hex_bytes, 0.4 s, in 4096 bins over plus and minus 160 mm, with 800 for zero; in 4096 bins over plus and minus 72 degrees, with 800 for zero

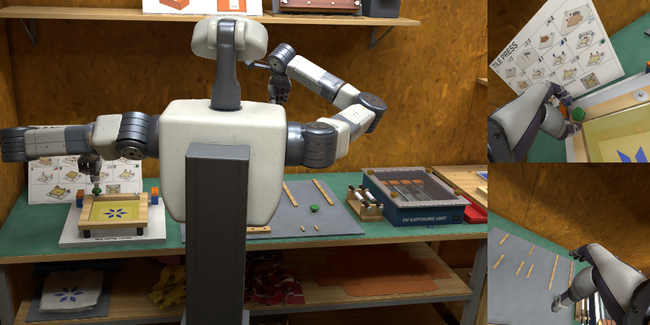R 120 463 1747, 0 100 0, 5 0 100, 96, tips 15 -12 123, 21 106 124, 4 106 125, -13 107 122, -28 104 102. L -504 742 1698, 0 100 0, 35 0 -94, 46, tips 15 -16 124, 24 -77 125, 7 -77 125, -10 -41 66, -21 -39 59. Base. Camera 869, 1 36 93, 100 -4 0

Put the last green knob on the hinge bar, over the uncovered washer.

80080080080080080000080080080080080080080080080080080080080080080080080080080080080083D800800800800800800800800800800800800800800800868637801
